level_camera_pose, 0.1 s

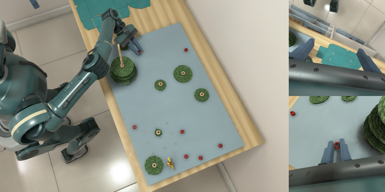R -34 1078 620, 60 64 -47, -61 0 -79, 16. L -450 771 689, 0 100 0, -58 0 82, 110. Base. Camera 1116, 0 94 33, 100 0 0
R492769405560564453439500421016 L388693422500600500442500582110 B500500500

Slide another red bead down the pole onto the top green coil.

R488760406564564458445500417000
